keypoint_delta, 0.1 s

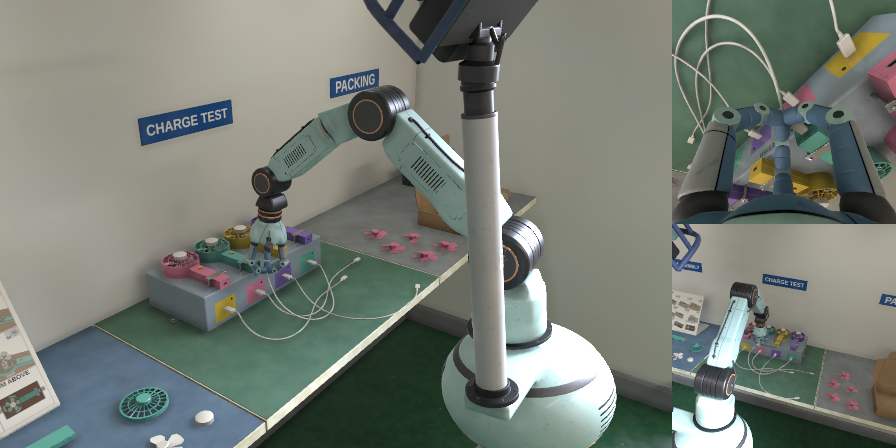R -186 684 1331, -11 99 2, -91 -11 40, 0, tips 0 -7 133, 7 2 134, -6 1 134. Base. Camera 796, 0 38 92, 100 1 0

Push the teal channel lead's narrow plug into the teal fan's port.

R498500501523503491475497512t500522481i472486468m527487468 B500500500
